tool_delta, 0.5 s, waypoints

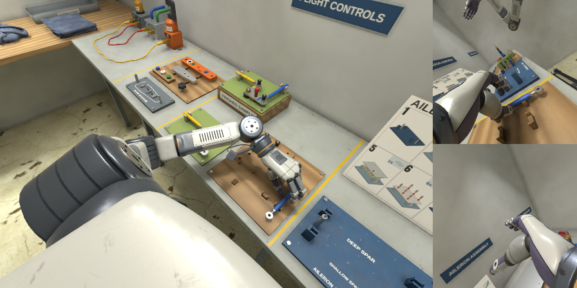R 603 76 -119, 58 26 77, 80 -36 -48, 96, tips 15 -12 123, 21 106 124, 4 106 125, -13 107 122, -28 104 102. L 209 555 271, 32 87 -38, -57 50 65, 30, tips 15 -24 124, 24 -69 125, 6 -70 125, -10 -40 66, -21 -39 59. Base. Head 49 50. Camera 605, 0 77 64, 100 0 0

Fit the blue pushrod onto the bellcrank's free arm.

R500500500 L498512521501499500486t500493500i500507500m500508500r500500500l501500500 B500500500 E500500
